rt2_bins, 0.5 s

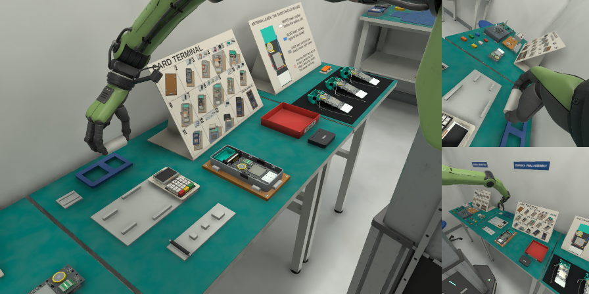R 201 -669 969, -1 0 -100, 98 18 -1, 51, tips 15 13 124, 24 79 125, 6 79 125, -10 43 56. Base. Camera 455 33 1443, -53 -63 -57, -76 65 0

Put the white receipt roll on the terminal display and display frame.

0 77 168 77 128 128 130 157 128 128 128 128 128 128 128 128 128 128 128 128 128 128 128
